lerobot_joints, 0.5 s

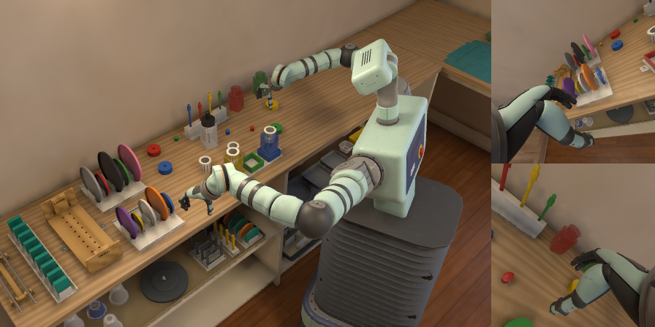R joints 82 62 -69 100 82 -102 122, 604 -249 102, 0 -1 -100, 85 -52 1, 71, tips 13 -2 104, 20 81 105, 6 81 105. L joints 66 114 -57 111 105 -57 48, 485 465 201, 0 0 -100, -99 -14 0, 60, tips 13 -3 104, 20 -75 105, 6 -76 105. Torso joints 187. Base. Camera -126 1331 1361, 34 -65 -68, -89 -46 0
{"right_j1.pos": 82.5, "right_j2.pos": 62.3, "right_j3.pos": -69.1, "right_j4.pos": 100.2, "right_j5.pos": 82.4, "right_j6.pos": -102.3, "right_j7.pos": 121.7, "right_grip.pos": 88, "right_thumb_x.pos": 12.9, "right_thumb_y.pos": -2.3, "right_thumb_z.pos": 104.5, "right_index_x.pos": 20.3, "right_index_y.pos": 81.1, "right_index_z.pos": 105.2, "right_middle_x.pos": 5.9, "right_middle_y.pos": 80.7, "right_middle_z.pos": 105.2, "left_j1.pos": 65.8, "left_j2.pos": 114.5, "left_j3.pos": -57.1, "left_j4.pos": 111.2, "left_j5.pos": 105.2, "left_j6.pos": -56.9, "left_j7.pos": 48.2, "left_grip.pos": 75, "left_thumb_x.pos": 12.9, "left_thumb_y.pos": -2.7, "left_thumb_z.pos": 104.4, "left_index_x.pos": 20.4, "left_index_y.pos": -75.0, "left_index_z.pos": 105.4, "left_middle_x.pos": 5.6, "left_middle_y.pos": -75.8, "left_middle_z.pos": 105.4, "t1.pos": 187.3, "forward.pos": 0.0, "left.pos": 0.0, "turn_left.pos": 0.0}

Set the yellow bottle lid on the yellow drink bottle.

{"right_j1.pos": 74.9, "right_j2.pos": 67.7, "right_j3.pos": -67.8, "right_j4.pos": 93.0, "right_j5.pos": 76.0, "right_j6.pos": -91.8, "right_j7.pos": 115.4, "right_grip.pos": 88, "right_thumb_x.pos": 13.0, "right_thumb_y.pos": -3.0, "right_thumb_z.pos": 104.7, "right_index_x.pos": 20.3, "right_index_y.pos": 81.7, "right_index_z.pos": 105.6, "right_middle_x.pos": 5.8, "right_middle_y.pos": 80.9, "right_middle_z.pos": 105.2, "left_j1.pos": 65.8, "left_j2.pos": 114.4, "left_j3.pos": -57.0, "left_j4.pos": 111.1, "left_j5.pos": 105.2, "left_j6.pos": -56.9, "left_j7.pos": 48.3, "left_grip.pos": 75, "left_thumb_x.pos": 12.9, "left_thumb_y.pos": -2.4, "left_thumb_z.pos": 104.5, "left_index_x.pos": 20.4, "left_index_y.pos": -75.2, "left_index_z.pos": 105.4, "left_middle_x.pos": 5.5, "left_middle_y.pos": -76.3, "left_middle_z.pos": 105.4, "t1.pos": 187.3, "forward.pos": 0.0, "left.pos": 0.0, "turn_left.pos": 0.0}
